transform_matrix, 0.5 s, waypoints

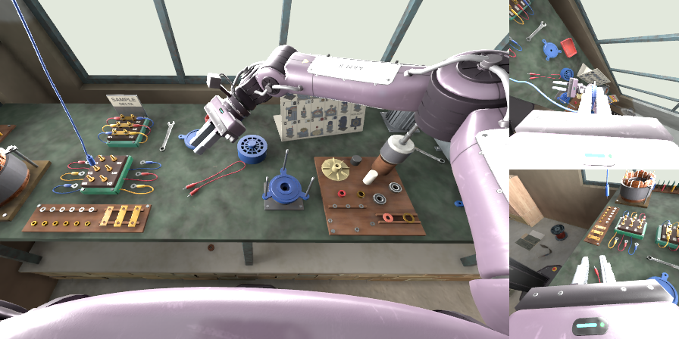R 476 160 190, -42 71 -56, 86 51 -1, 20. L 477 306 558, 60 -48 -65, 43 -48 76, 8. Base. Head 2 55. Camera 128 6 590, 58 2 -82, 4 -100 0
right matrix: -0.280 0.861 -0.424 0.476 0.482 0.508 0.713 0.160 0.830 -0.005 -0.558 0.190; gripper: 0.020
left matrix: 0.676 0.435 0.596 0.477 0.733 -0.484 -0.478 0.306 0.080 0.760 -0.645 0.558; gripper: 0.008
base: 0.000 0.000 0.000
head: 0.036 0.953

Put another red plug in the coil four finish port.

right matrix: -0.281 0.865 -0.417 0.478 0.484 0.502 0.717 0.205 0.829 0.000 -0.559 0.044
left matrix: 0.676 0.434 0.595 0.477 0.732 -0.485 -0.479 0.305 0.081 0.760 -0.645 0.558; gripper: 0.000
head: 0.037 0.953
